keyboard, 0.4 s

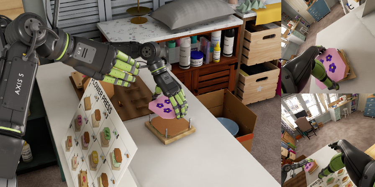R -78 392 756, 25 63 73, 91 11 -41, 96, tips 15 -12 123, 21 106 124, 4 106 125, -13 107 122, -28 104 102. L 68 777 1103, 0 100 2, -63 -1 77, 96, tips 16 23 117, 21 -115 118, 4 -115 120, -13 -114 118, -28 -108 100. Base. Camera 870, -2 54 84, 100 4 0

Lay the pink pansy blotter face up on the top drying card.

L> d6 f15 s7 e6
